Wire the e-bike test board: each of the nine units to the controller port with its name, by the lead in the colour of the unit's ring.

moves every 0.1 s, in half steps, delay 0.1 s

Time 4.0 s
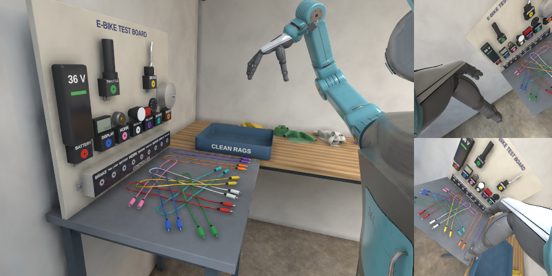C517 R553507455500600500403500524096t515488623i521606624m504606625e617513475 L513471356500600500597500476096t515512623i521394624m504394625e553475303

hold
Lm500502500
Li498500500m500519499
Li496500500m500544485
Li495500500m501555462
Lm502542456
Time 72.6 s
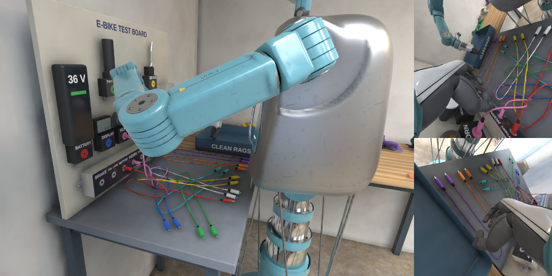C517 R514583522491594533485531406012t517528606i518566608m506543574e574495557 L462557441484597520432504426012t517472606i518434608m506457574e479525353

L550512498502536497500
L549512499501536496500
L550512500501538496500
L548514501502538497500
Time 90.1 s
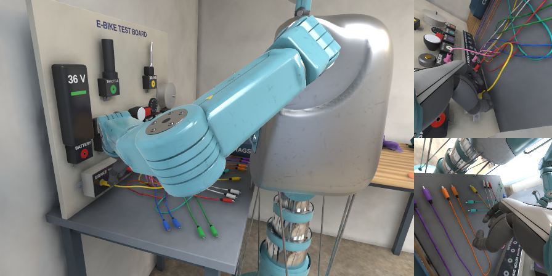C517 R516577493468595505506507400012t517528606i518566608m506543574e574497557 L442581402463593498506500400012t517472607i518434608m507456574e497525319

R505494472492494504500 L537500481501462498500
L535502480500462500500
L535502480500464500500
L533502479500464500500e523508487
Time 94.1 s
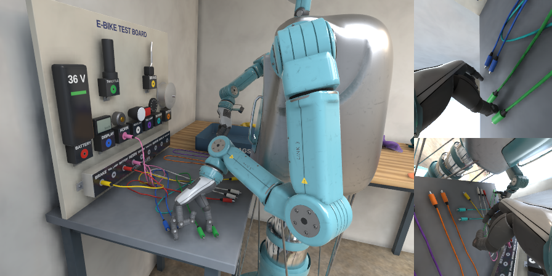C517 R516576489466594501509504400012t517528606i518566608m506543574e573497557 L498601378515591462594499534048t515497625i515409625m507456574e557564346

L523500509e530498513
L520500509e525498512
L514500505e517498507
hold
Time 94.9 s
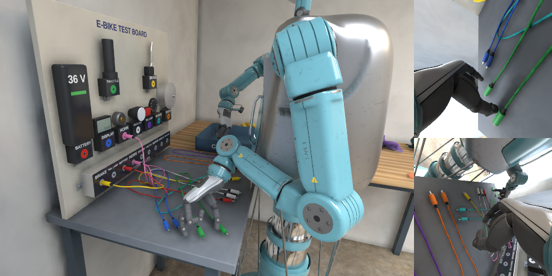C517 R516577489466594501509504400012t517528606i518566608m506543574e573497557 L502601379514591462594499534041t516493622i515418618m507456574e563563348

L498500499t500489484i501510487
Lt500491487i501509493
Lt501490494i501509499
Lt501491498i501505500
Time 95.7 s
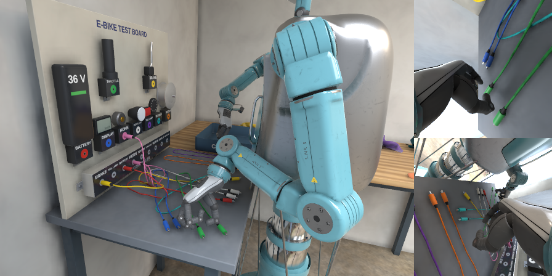C517 R516577489466594501509504400012t517528606i518566608m506543574e573497557 L502601379514591462594499534015t517475606i517433608m507456574e563563348

Lt501497500
Lt501493498i501506498m500500499
Lt500499500i499500500m500500501
Lt500498499i500502499m501500500
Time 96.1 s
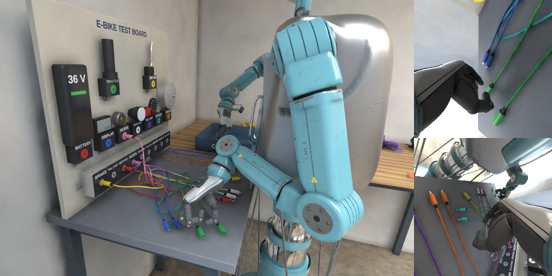C517 R516577489466594501509504400012t517528606i518566608m506543574e573497557 L502601379514591462594499534010t517472605i518436607m506457574e563563348

Lt500501501i500497501m500500501
Li500498501
L497500501
L497502501
hold
L500502500
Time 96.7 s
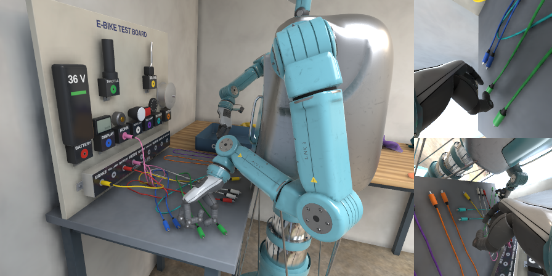C517 R516577489466594501509504400012t517528606i518566608m506543574e573497557 L501602379515591462594499534011t518472606i518434608m506457574e562563348

L500502500
L500504500
L500506500
L500508500
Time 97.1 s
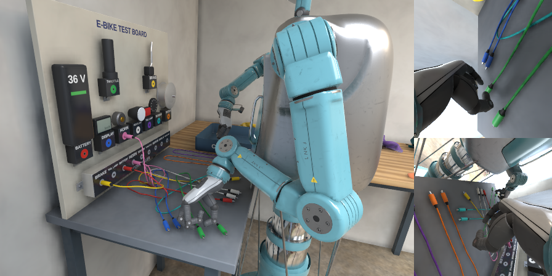C517 R516577489466594501509504400012t517528606i518566608m506543574e573497557 L501602379514591462594499534011t518472606i518434608m506457574e562563348

L500510500
L501510498
L501510498
L500512500
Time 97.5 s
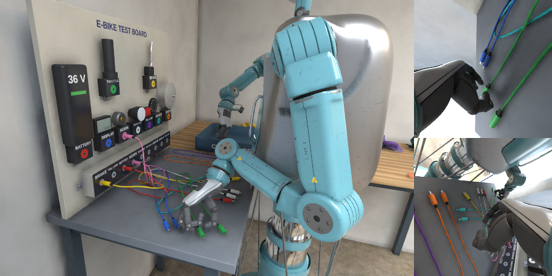C517 R516577489466594501509504400012t517528606i518566608m506543574e573497557 L501604379515591462594499534011t518472606i518434608m506456574e563563348

L500510500
L500508500
hold
hold
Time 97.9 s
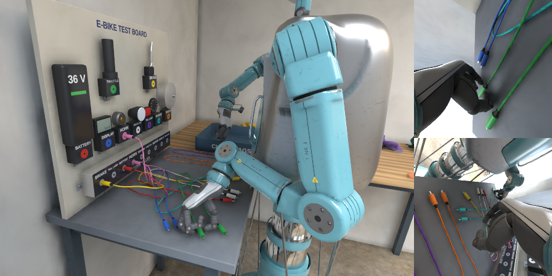C517 R516577489466594501509504400012t517528606i518566608m506543574e573497557 L501606379514591462594500534011t518472606i518435607m506457574e563563348

L500502500500500500500t500497500i500502500
Lt500495500i500504500
hold
L502502501i500504501
Li500504501
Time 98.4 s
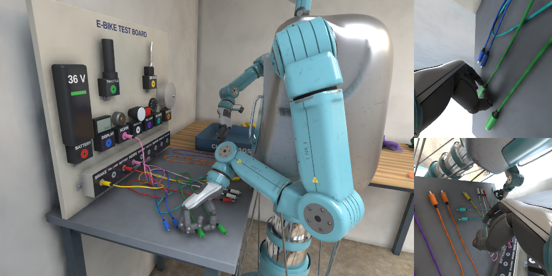C517 R516577489466594501509504400012t517528606i518566608m506543574e573497557 L501606379514591462594500534005t518468606i518437607m506457574e563563348

Lt500499500i500504500
Lt500498500i500505500
Lt500497500i500505500
Lt501498499i501503499
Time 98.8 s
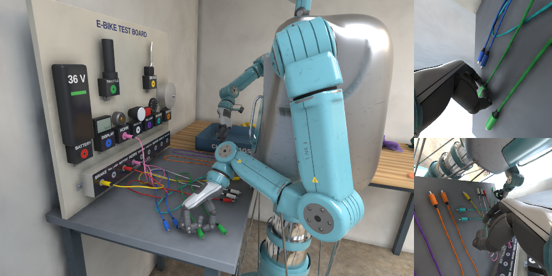C517 R516577489466594501509504400012t517528606i518566608m506543574e573497557 L501606379514591462594500534002t517466607i518441608m506457574e563563348

Lt501489493i502511493m500500497
Lt503481487i504518487
Lt503479486i505520486m500500497
Lt503478486i505521486m500500497
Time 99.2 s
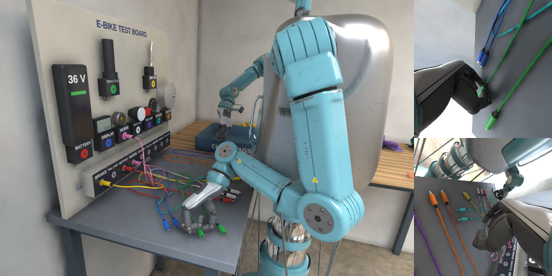C517 R516577489466594501509504400012t517528606i518566608m506543574e573497557 L501606379514591462594500534000t518464605i519442607m506456572e563563348

L500494500m500500497
L500484500m500500497
L497474508500504500500t502481489i504519487m500500497
L493464517500512500500t502484492i504516490m500500497
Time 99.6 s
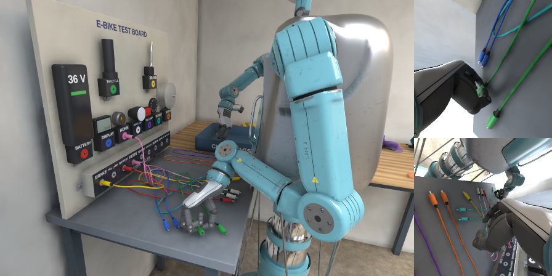C517 R516577489466594501509504400012t517528606i518566608m506543574e573497557 L501604379514591462594500534000t518463605i518443607m506456568e563563348

L487450530500522500500t501488494i503513492m500500497
L482438541500530500500t501492496i502510494m500500497e464510510
L481440550500534500500m500500497e457510514
L478448553500536500500m500499498
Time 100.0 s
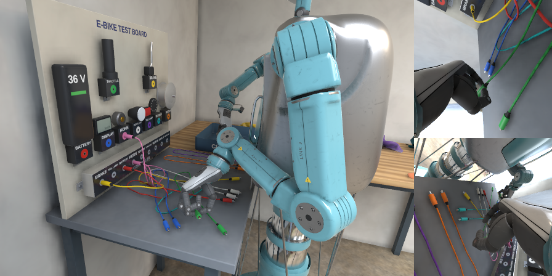C517 R516577489466594501509504400012t517528606i518566608m506543574e573498557 L498593386507591460599500517000t518464605i518443608m506456564e556565350

L477460555500538500500
L477472555500538500500m500499499
L477480555500538500500
L477486555500538500500
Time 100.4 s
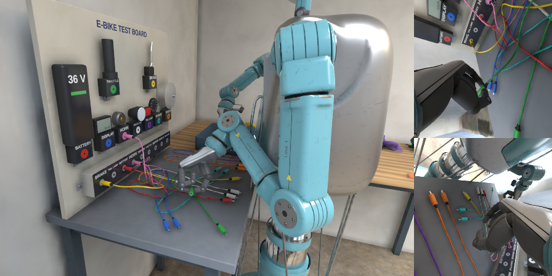C517 R516577489466594501509504400012t517528606i518566608m506543574e573497557 L493585398496591459599500489001t518465605i518443608m506455563e548566354

L477492555500538500500
L477494555500538500500
L477494555500538500500
L478496553501540498500
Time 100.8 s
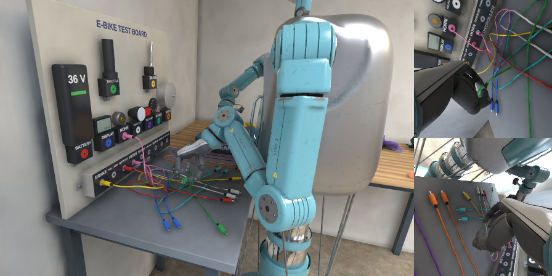C517 R516577489466594501509504400012t517528606i518566608m506543574e573497557 L487583410484591462592500462001t518465605i518443608m506455562e541567357

L478496553503540499500
L477494555502538501500t501488494i503512492e458496505
L477494555500538500500t501491496i502510494
L477494555501538498500t501489495i502511493
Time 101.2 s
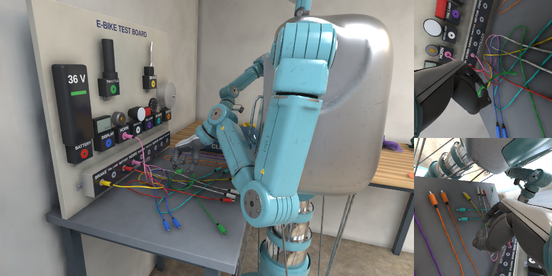C517 R516577489466594501509504400012t517528606i518566608m506543574e573497557 L482582422474591468578500437001t518464605i518443607m506455562e532566359

L477494555501538498500t501491496i502510494
L477494555502538501500t501489495i502511493
L477494555502538501500
L478496553500538500500t502487493i503513491
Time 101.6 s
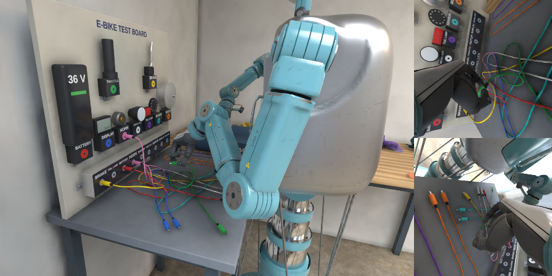C517 R516577489466594501509504400012t517528606i518566608m506543574e573497557 L477581434466591476557500418001t518464605i518443607m506455562e524564362

L478494553501538498500t502485492i504515490
L477494555501538498500
L477494555502538501500
L479494556502540501500t502483491i504517488e440472510
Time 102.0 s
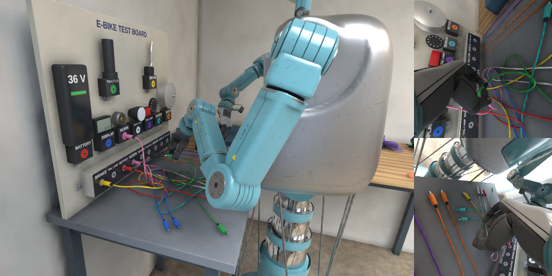C517 R516577489466594501509504400012t517528606i518566608m506543574e573497557 L472579446462591486532499405000t518464605i518443607m506455562e514561366

L479494556501540498500t503481489i505519486e429462508
L477494552501538498500t503479487i505521484e439462514
L477494552500538500500
L477496555500538500500
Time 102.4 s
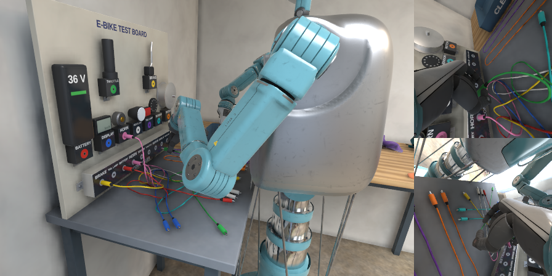C517 R516577489466594501509504400012t517528606i518566608m506543574e573497557 L467578458459591498504499400000t518464605i519443607m506455562e501553369

L473504554501538498500
L469514554502536494500
L464530543500528490500
L461546529497520486500
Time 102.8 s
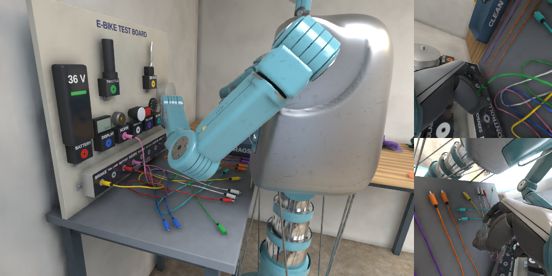C517 R516577489466594501509504400012t517528606i518566608m506543574e573497557 L461580470463592508477500403000t518464605i519443607m506455562e494546378

L465548515497510486500
L475538505498502489500
L488522499
L496508499t502483491i504518487
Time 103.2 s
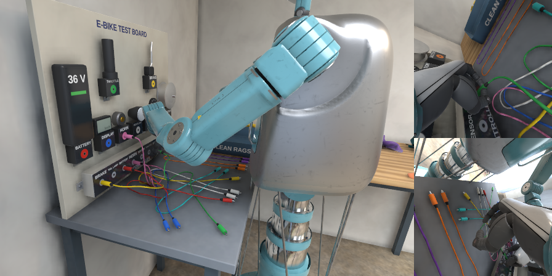C517 R516577489466594501509504400012t517528606i518566608m506543574e573497557 L455589473472596509471500404000t518464605i519443607m506455562e493543384

Lt501487494i503515490m500499499
Lt501491496i502512492
Lt501492497i502511493
hold
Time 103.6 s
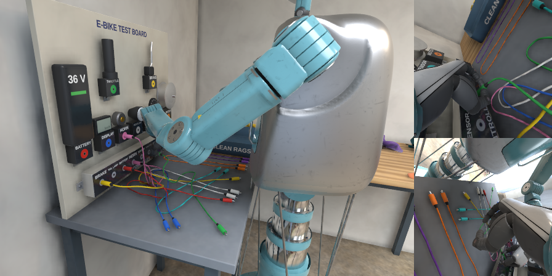C517 R516577489466594501509504400012t517528606i518566608m506543574e573497557 L455589473472595509471500404000t517464605i523443608m506454561e493543384

hold
hold
Lt503491496i502510493m500501501
hold
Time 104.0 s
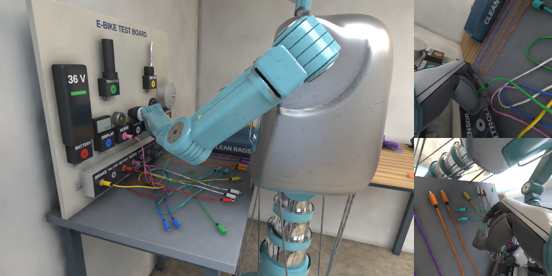C517 R516577489466594501509504400012t517528606i518566608m506543574e573497557 L455589473472595509471500404001t517465606i519443608m506454561e493543384

hold
hold
hold
hold
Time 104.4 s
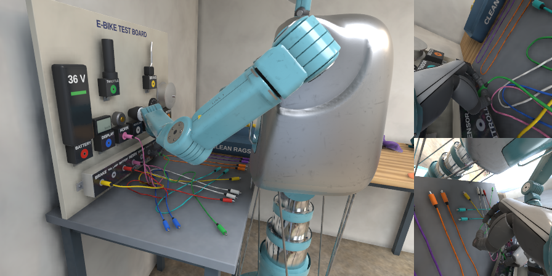C517 R516577489466594501509504400012t517528606i518566608m506543574e573497557 L455589473472595509471500404001t518465606i519443607m506455562e493543384

hold
L496502502500502500500
L493502503501504503500
L492502504501506506500
